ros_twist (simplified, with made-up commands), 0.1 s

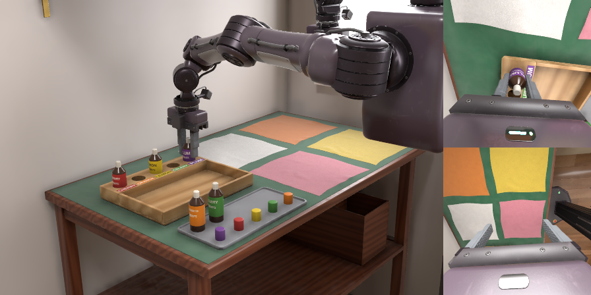R 420 -212 262, 0 0 -100, -100 -1 0, 110. L 653 106 60, 1 0 -100, -100 -1 -1, 33. Base. Camera -446 1172 598, 64 -70 -33, -74 -67 -3

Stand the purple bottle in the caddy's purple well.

right_twist: {linear: {x: 0.000, y: 0.000, z: 0.000}, angular: {x: 0.00, y: 0.00, z: 0.00}}
right_gripper: {position: 0.110}
left_twist: {linear: {x: 0.005, y: 0.002, z: 0.000}, angular: {x: 0.00, y: 0.00, z: 0.00}}
left_gripper: {position: 0.054}
cmd_vel: {linear: {x: 0.000, y: 0.000}, angular: {z: 0.00}}
